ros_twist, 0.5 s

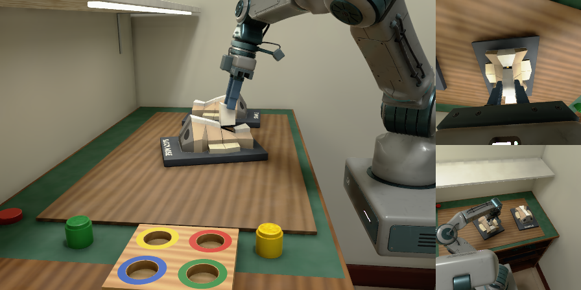R 479 -62 135, 24 7 -97, -28 96 0, 26. Base. Camera 409 924 334, 10 -95 -30, -99 -10 0

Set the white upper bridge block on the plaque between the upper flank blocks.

twist: {linear: {x: 0.001, y: -0.001, z: -0.030}, angular: {x: 0.01, y: -0.01, z: 0.00}}
gripper: {position: 0.000}
cmd_vel: {linear: {x: 0.000, y: 0.000}, angular: {z: 0.000}}
